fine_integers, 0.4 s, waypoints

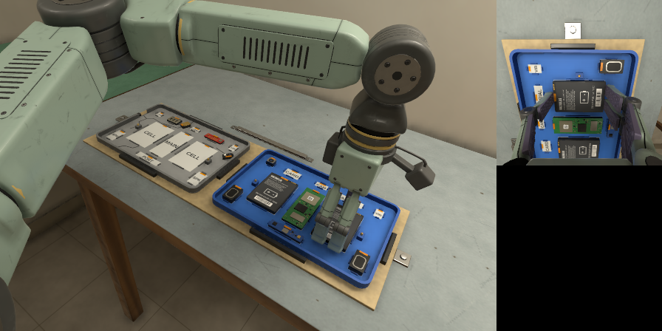R 583 -280 22, 0 -1 -100, -94 33 0, 83. Camera 219 -204 381, 77 16 -62, 26 -96 7
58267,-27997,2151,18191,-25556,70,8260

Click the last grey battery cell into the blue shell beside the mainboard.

58277,-27996,1902,18224,-25608,27,7195
